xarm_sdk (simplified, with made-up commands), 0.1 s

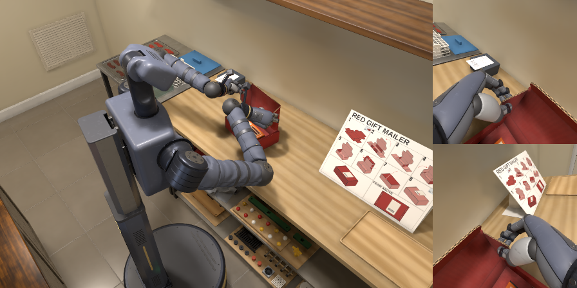R 596 28 980, 72 30 -63, 38 -92 0, 3, tips 16 40 123, 24 58 125, 6 57 125, -10 41 58, -22 40 53. L 590 252 980, 73 -26 -63, -33 -94 0, 3, tips 15 -39 124, 24 -57 125, 8 -58 125, -10 -40 58, -22 -42 53. Base. Camera -174 -882 1975, 34 63 -70, 86 -51 -5
right.set_servo_cartesian([595.8, 28.2, 979.8, -180.0, -51.0, 22.4])
right.set_gripper_position(28)
right.move_thumb(15.6, 39.5, 123.4)
right.move_index(23.7, 57.8, 125.2)
right.move_middle(6.5, 57.5, 125.0)
right.move_ring(-9.8, 40.5, 57.8)
right.move_little(-21.9, 40.1, 52.7)
left.set_servo_cartesian([589.5, 252.1, 980.1, 179.7, -50.9, -19.1])
left.set_gripper_position(29)
left.move_thumb(14.7, -38.9, 123.6)
left.move_index(24.1, -56.9, 124.7)
left.move_middle(7.8, -57.5, 125.2)
left.move_ring(-9.8, -40.4, 57.7)
left.move_little(-21.8, -41.7, 52.5)
base.move(0.0, 0.0, 0.0)

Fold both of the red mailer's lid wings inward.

right.set_servo_cartesian([592.9, 37.0, 977.3, -179.7, -52.4, 28.1])
right.set_gripper_position(53)
right.move_thumb(14.6, 35.6, 123.6)
right.move_index(23.3, 58.2, 124.3)
right.move_middle(6.4, 61.3, 125.0)
right.move_ring(-9.6, 41.0, 57.0)
right.move_little(-21.2, 40.8, 52.1)
left.set_servo_cartesian([587.2, 243.6, 977.8, 179.9, -52.5, -25.1])
left.set_gripper_position(50)
left.move_thumb(14.7, -36.0, 123.5)
left.move_index(23.5, -57.1, 124.7)
left.move_middle(7.8, -60.8, 125.2)
left.move_ring(-10.0, -40.3, 57.7)
left.move_little(-21.5, -41.7, 52.7)
